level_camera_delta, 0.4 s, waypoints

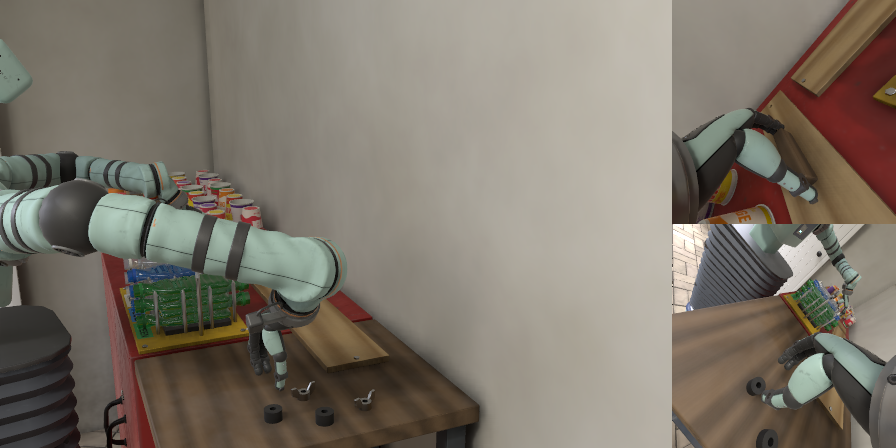R -98 438 885, 0 100 0, -52 0 85, 42, tips 13 12 105, 18 66 105, 4 67 105. L -328 470 1615, 0 100 0, -93 0 -36, 81, tips 13 10 104, 18 -88 104, 3 -88 105. Base. Camera 506, 0 25 97, 100 2 0

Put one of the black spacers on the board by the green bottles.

Rt500500500i500500500m500500499 L500500500500500500487t500498500i500505501m500507500 B500500500
